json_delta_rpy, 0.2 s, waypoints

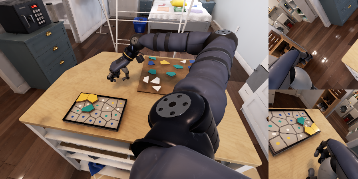R 406 -480 60, 0 0 -100, 72 69 0, 19, tips 17 22 107, 17 69 107, 6 43 74, -10 40 66, -21 39 59. L 610 -9 232, 0 0 -100, -100 0 0, 96, tips 15 12 123, 21 -106 124, 4 -106 125, -13 -107 122, -28 -104 102. Base. Head -61 44. Camera 90 -72 496, 35 -63 -70, -88 -48 0

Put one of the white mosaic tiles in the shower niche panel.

{"right": {"position": {"x": -34.0, "y": -50.2, "z": 0.5}, "rotation": {"roll": -0.1, "pitch": 0.2, "yaw": -9.0}, "thumb": {"thumb_x": 0.2, "thumb_y": 1.0, "thumb_z": -0.3}, "index": {"index_x": 0.0, "index_y": 1.6, "index_z": 1.1}, "middle": {"middle_x": 0.0, "middle_y": 0.0, "middle_z": 0.6}, "ring": {"ring_x": -0.2, "ring_y": 0.6, "ring_z": 0.0}, "little": {"little_x": 0.6, "little_y": 0.6, "little_z": 0.3}}, "left": {"position": {"x": 0.2, "y": 0.0, "z": 0.0}}, "head": {"pan": 0.1, "tilt": 0.0}}
